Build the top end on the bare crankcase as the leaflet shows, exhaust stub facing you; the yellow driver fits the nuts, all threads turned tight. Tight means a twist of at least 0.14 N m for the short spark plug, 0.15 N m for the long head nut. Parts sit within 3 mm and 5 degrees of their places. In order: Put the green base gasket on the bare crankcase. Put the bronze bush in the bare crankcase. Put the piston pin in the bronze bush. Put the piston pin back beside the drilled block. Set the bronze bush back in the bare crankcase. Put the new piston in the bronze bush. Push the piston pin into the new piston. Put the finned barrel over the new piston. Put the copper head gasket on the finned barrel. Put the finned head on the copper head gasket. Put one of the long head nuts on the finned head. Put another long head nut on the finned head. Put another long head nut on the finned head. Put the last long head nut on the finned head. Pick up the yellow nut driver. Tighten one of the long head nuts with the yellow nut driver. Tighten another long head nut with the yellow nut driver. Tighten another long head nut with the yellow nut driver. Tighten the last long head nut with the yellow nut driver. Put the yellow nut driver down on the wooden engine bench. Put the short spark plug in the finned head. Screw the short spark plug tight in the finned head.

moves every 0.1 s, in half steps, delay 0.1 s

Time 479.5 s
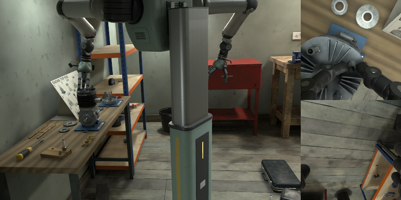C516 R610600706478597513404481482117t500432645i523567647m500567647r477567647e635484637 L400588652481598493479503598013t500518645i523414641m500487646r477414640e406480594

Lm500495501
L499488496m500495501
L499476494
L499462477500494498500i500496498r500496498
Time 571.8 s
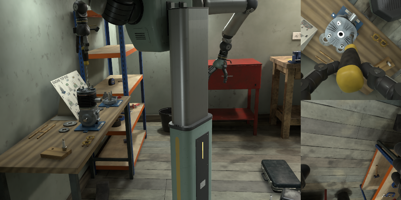C516 R609600706478597513404481482117t500432645i523567647m500567647r477567647e635484637 L412537636498600501547501412024t500521644i523418644m500479646r477423645e401443564

L500498498
hold
hold
hold
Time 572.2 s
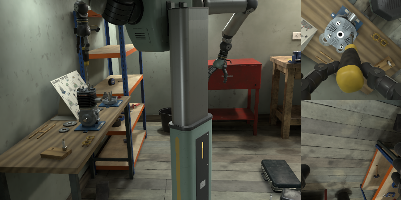C516 R609600706478597513404481482117t500432645i523567647m500567647r477567647e635484637 L412537636498600500547501412024t500521644i523418644m500479646r477423645e401443565

hold
L499498496
L499500496
hold
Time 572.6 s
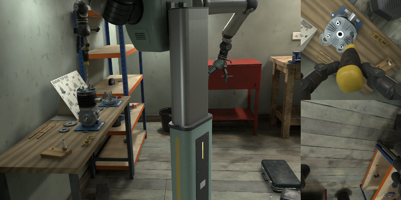C516 R610600706478597513404481482117t500432645i523567647m500567647r477567647e635484637 L412537636498600501547501412024t500521644i523418644m500479646r477423645e401443564

L501502496
L501504496
L499504496
L499504496
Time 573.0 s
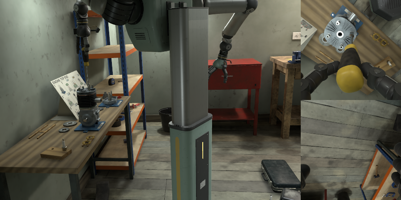C516 R609600706478597513404481482117t500432645i523567647m500567647r477567647e635484637 L412538636498600501547501412024t500521644i523418644m500479646r477423645e401444564

L501508496
L501498496
hold
hold
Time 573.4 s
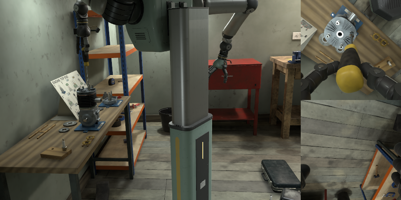C516 R610600706478597513404481482117t500432645i523567647m500567647r477567647e635484637 L412538636498600501547501412024t500521644i523418644m500479646r477423645e401444564

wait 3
L501496496
hold
L501496496
L501496496
hold
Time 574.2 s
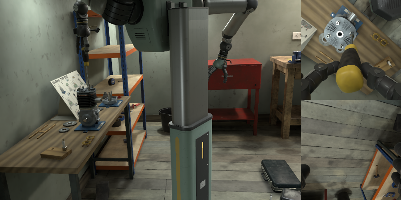C516 R609600706478597513404481482117t500432645i523567647m500567647r477567647e635484637 L412538635498600500547501412024t500521644i523418644m500479646r477423645e401443564

hold
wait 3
L498498498
hold
L500500498
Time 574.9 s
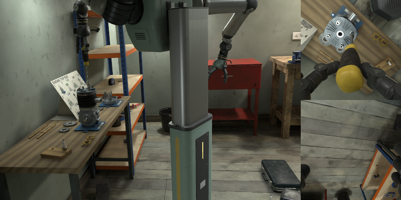C516 R609600706478597513404481482117t500432645i523567647m500567647r477567647e635484637 L412537636498600501547501412024t500521644i523418644m500479646r477423645e401443564

L500502498
L500504498
L501504496
L501498496
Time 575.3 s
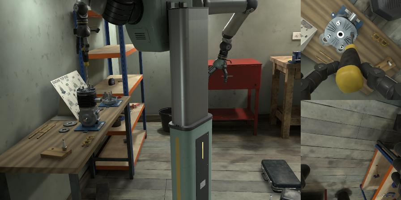C516 R610600706478597513404481482117t500432645i523567647m500567647r477567647e635484637 L412538636498600501547501412024t500521644i523418644m500479646r477423645e401444565

hold
hold
Lt500475489m500539478
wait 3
L501498496500504500500
L501500496500508500500
L501500496500514500500
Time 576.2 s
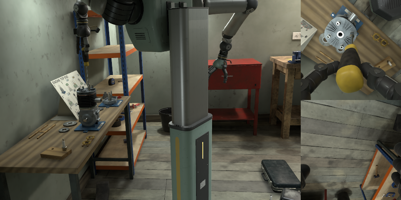C516 R609600706478597513404481482117t500432645i523567647m500567647r477567647e635484637 L412538636498600500545501411024t500521644i523418644m500479646r477423645e401444565

L501500496500520500500
L501500496500522500500
L501498496500522500500
L501498496500524500500
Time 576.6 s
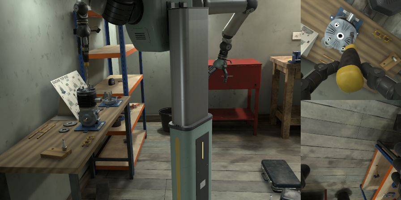C516 R610600706478597513404481482117t500432645i523567647m500567647r477567647e635484637 L412538636499600500531501405024t500521644i523418644m500479646r477423645e401443565

L501498496500524500500
L501498496502522500500
L501500496502522500500
L499500496500524500500
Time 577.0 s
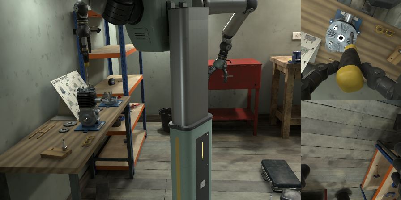C516 R609600706478597513404481482117t500432645i523567647m500567647r477567647e635484637 L412538636499600501514501401024t500521644i523418644m500479646r477423645e401443564

L501500496500524500500
L500500498500520500500
L501500496500514500500
L501500496500508500500
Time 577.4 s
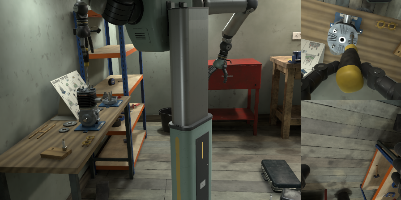C516 R610600706478597513404481482117t500432645i523567647m500567647r477567647e635484637 L412538636499600501498501400024t500521644i523418644m500479646r477423645e402442564

hold
hold
hold
L499502496500502500500
L499504496500504500500
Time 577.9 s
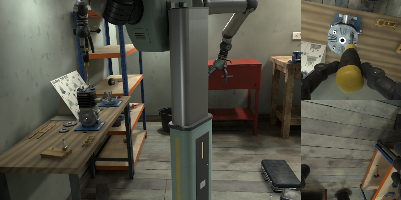C516 R609600706478597513404481482117t500432645i523567647m500567647r477567647e635484637 L412539636499600501496501400024t500521644i523418644m500479646r477423645e402443564

L500504498500506500500
L501506496500508500500
L501506496500510500500
L501506496500510500500
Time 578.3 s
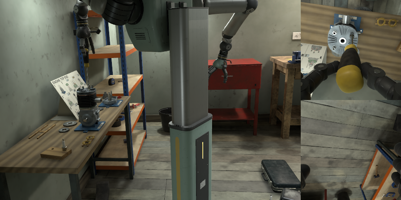C516 R609600706478597513404481482117t500432645i523567647m500567647r477567647e635484637 L412540636499600501491501400024t500521644i523418644m500479646r477423645e401443565

L501504496502508500500
L501504496
hold
hold
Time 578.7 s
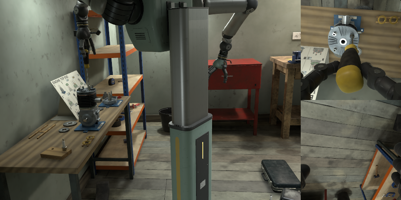C516 R610600706478597513404481482117t500432645i523567647m500567647r477567647e635484637 L412541636499600502486501401024t500521644i523418644m500479646r477423645e401443565

L501500496500524500500
L501500496500552500500
L501502494500582500500e512482501
L501502494500602500500
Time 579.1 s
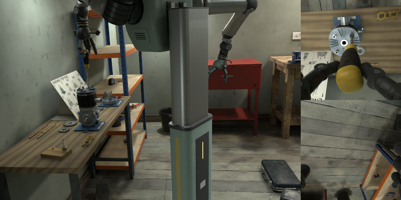C516 R609600706478597513404481482117t500432645i523567647m500567647r477567647e635484637 L412541636499600502460501408024t500521644i523418644m500479646r477423645e402441564

L501500494500610500500
L499502494500614500500e516478502
L497502493500616502500
L499502494502614502500
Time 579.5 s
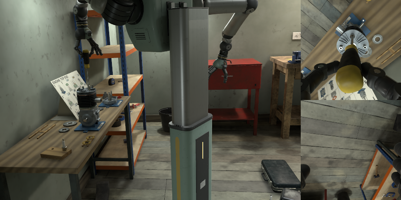C516 R609600706478597513404481482117t500432645i523567647m500567647r477567647e635484637 L412541635501600501405501468024t500521644i523418644m500479646r477423645e406436564

L499502494500612500500e504494501
L497502493500614500500
L495502495500614500500e502500502
L497502495500614502500e499506504
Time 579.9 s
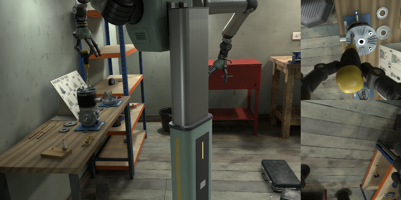C516 R610600706478597513404481482117t500432645i523567647m500567647r477567647e635484637 L412541634502600501414501551024t500521644i523418644m500479646r477423645e407435564

L497502495500612502500e497508505
L497502497500614500500e496508507
L497502497500614500500e500504508
L498502498500614500500e502502509
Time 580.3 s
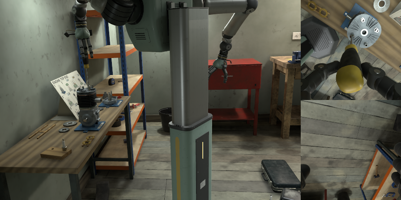C516 R610600706478597513404481482117t500432645i523567647m500567647r477567647e635484637 L411541634502600500482501598024t500521644i523418644m500479646r477423645e406436565

L498502498500614502500e504500509
L498502500500616502500e502502509
L498502500500612502500
L500502500500614500500e502502509
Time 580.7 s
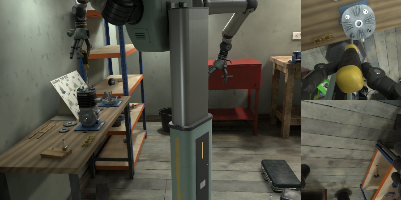C516 R610600706478597513404481482117t500432645i523567647m500567647r477567647e635484637 L411541635501600499563501578024t500521644i523418644m500479646r477423645e408435566

L500502500500614500500e501504506
L500502500500612502500
L502502498502614502500
L504502499502610500500
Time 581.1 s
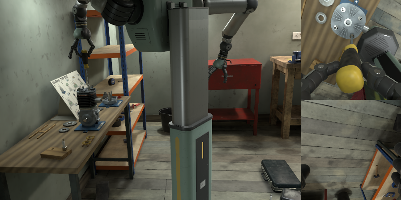C516 R609600706478597513404481482117t500432645i523567647m500567647r477567647e635484637 L411541636499600499600501504024t500521644i523418644m500479646r477423645e410433567

L502502498500590500500
L502502498500566502500e535472516
L500502498500534500500e536472514
L501502496500510500500
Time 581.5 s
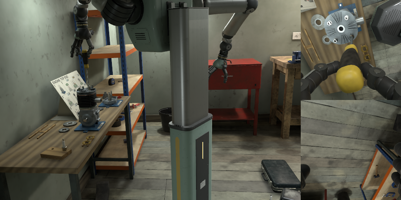C516 R609600706478597513404481482117t500432645i523567647m500567647r477567647e635484637 L411541636499600500584501446024t500521644i523418644m500479646r477423645e416428569

hold
hold
L499498496500500500500
hold
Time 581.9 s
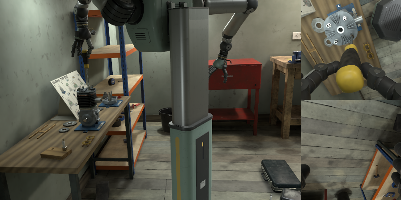C516 R609600706478597513404481482117t500432645i523567647m500567647r477567647e635484637 L411541636499600500583501445024t500521644i523418644m500479646r477423645e416428569

hold
hold
L500500498502498498500t500479492m500535482
L498502498t500491497m500516494
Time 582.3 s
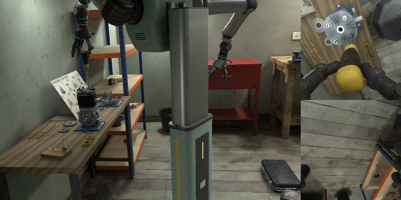C516 R610600706478597513404480482117t500432645i523567647m500567647r477567647e635484637 L411541636499600500584500445024t500521644i523418644m500479646r477423645e416428569

L499502496t500501500m500500501
L499502496500498500500m500499500
L501502496500494500500
L500502498500490498500t500501500m500500499
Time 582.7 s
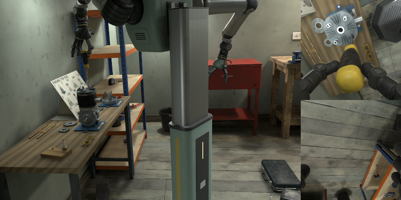C516 R610600706478597513404481482117t500432645i523567647m500567647r477567647e635484637 L411541636500600500585500447028t500523644i523418644m500477646r477423645e415428569

L500500498500480498500t500502500m500499500
L499500496500466500500t500507500i500495497m500495500r500494497
L499500496500444500500t500509500i500488493m500492500r500486492
L501498496500424500500t500507500i500487492m500494500r500484491
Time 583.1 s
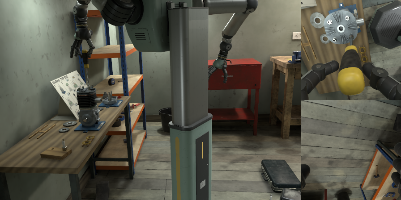C516 R609600706478597513404481482117t500432645i523567647m500567647r477567647e635484637 L411542636500600500596500472037t500528644i523413641m500473646r477417643e413430568

L501498496500406500500i500489492r500484490e467534493
L499498496500392500500i500494495r500487491
L499500496500388498500i500496497
L499500496502386500500t500500501r500495496
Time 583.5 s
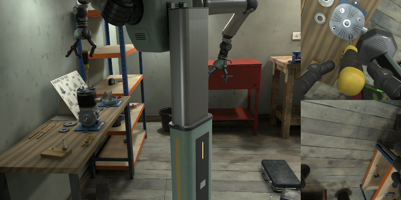C516 R609600706478597513404481482117t500432645i523567647m500567647r477567647e635484636 L411541636500600500588500547044t500532644i523406636m500470646r477400632e407437566

L501500496500386500500i500495496
L503498497500386498500i500496496
L501498496500386498500i500496496e485520501
L499500496500386500500i500496496
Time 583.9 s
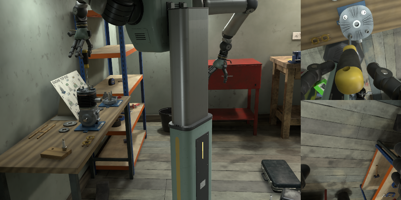C516 R610600706478597513404480482117t500432645i523567647m500567647r477567647e635484637 L411541636500600500522500597044t500532645i523402633m500470646r477399630e402442565

L498500498500386500500e493512503
L500498498500386498500
L501498496500386498500e491516502
L501500494500386500500i500498498
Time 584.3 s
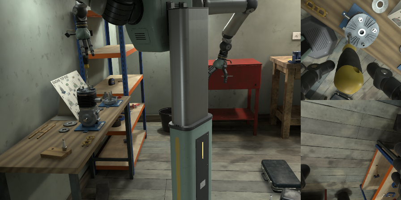C516 R609600706478597513404481482117t500432645i523567647m500567647r477567647e635484637 L411542636500600500440500580044t500532645i523402633m500470646r477399630e400446565

L501498496500386500500e493514503
L501500496500386498500e500504502
L498498498500386498500i500498498e505492503
L501498496500386500500i500497497
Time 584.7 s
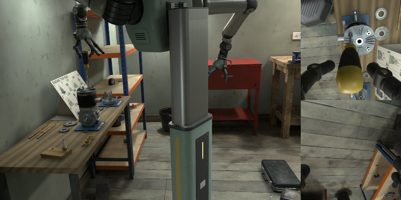C516 R609600706478597513404481482117t500432645i523567647m500567647r477567647e635484637 L411542636500600500400500507044t500532645i523404635m500470646r477399630e400447565

L501498496500386500500e502500502
L499500496500386498500e502498500
L500498498500384498500i500495496e502498502
L501500496500386498500e502498502
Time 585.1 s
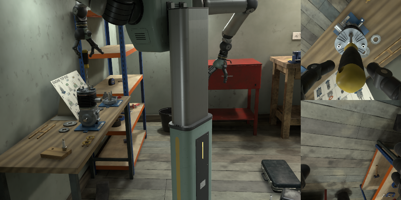C516 R610600706478597513404481482117t500432645i523567647m500567647r477567647e635484637 L411542636500600500430500429044t500532645i523405635m500470646r477399630e399447565

L501498496500386500500
L501498496500386500500i500496496e502500502
L499500496500386498500i500496497e502498500
L501498496500386498500
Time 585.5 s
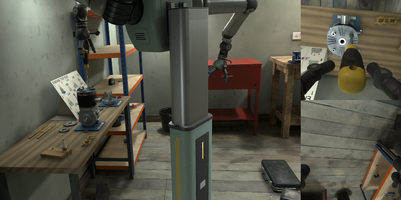C516 R609600706478597513404481482117t500432645i523567647m500567647r477567647e635484637 L411542636500600500509500400044t500532645i523401632m500470646r477399630e400447565

L501498496500386500500e498504502
L498498498500394500500e503496503
L501498496500434500500
hold
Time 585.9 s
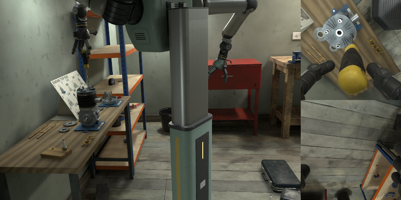C516 R609600706478597513404481482117t500432645i523567647m500567647r477567647e635484637 L411542636500600500572500431044t500532645i523398629m500470646r477399630e399448565

L500498498502498500500
hold
hold
L502498492t500498500m500501501
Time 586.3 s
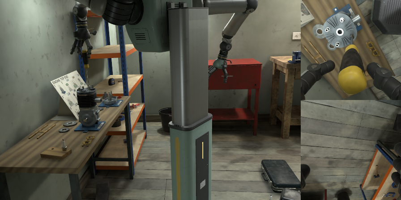C516 R609600706478597513404481482117t500432645i523567647m500567647r477567647e635484637 L411541636500600500573500431044t500532645i523398629m500470646r477399630e399448565

L504496491t500494500m500504501
hold
L501498496500502500500t500494500m500506500
L501498496500504500500t500494500m500506500
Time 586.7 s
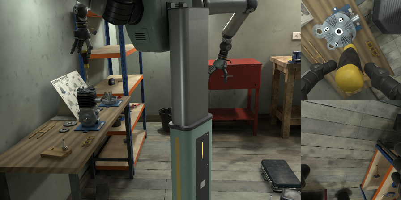C516 R610600706478597513404481482117t500432645i523567647m500567647r477567647e635484637 L412541635500600500572500431035t500527645i523398629m500474647r477399630e399448565

L501498496500510500500t500494500m500506500
L501498496500522500500t500499499m500502499
L500500498500536500500t500492497i500502502m500514495r500501500
L500500498500564500500t500484494i500506505m500525490r500503503e509484504
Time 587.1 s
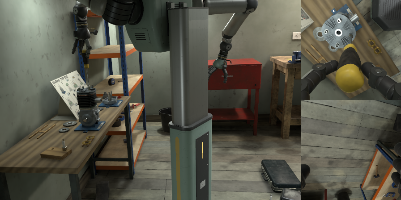C516 R609600706478597513404481482117t500432645i523567647m500567647r477567647e635484637 L412541635500600500560500420030t500524645i523398629m500476647r477399631e399447565

L501498496500590500500t500478491m500532485r500506505
L501498496500600502500i500506505m500531486r500506505
L501498496502604502500i500506505m500531486r500507505e514478501
L501498496500606500500i500506505
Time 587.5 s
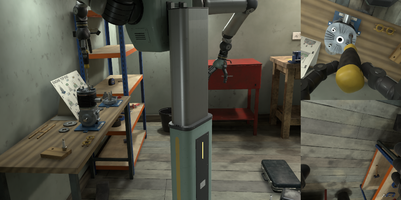C516 R609600706478597513404481482117t500432645i523567647m500567647r477567647e635484637 L412541635500600500492500400027t500522644i523404635m500478646r477406637e402443565

L499496496500604500500i500507505r500504503
L500498498500604500500r500505503e518478504
L500498498500604502500
L501498496500604502500i500502501r500502501
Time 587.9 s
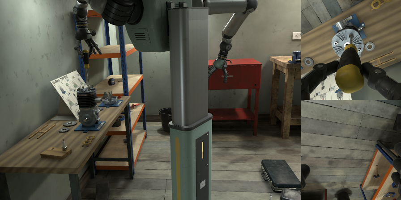C516 R609600706478597513404481482117t500432645i523567647m500567647r477567647e635484637 L412541635500600500423500436027t500522644i523411640m500478646r477413641e405438566

L501498496500606500500i500502501r500503501e518478504
L499498496500606500500i500502501r500503502e508490502
L499498496502604500500i500503502r500504502
L501498496502602500500i500504502r500504502e498504500
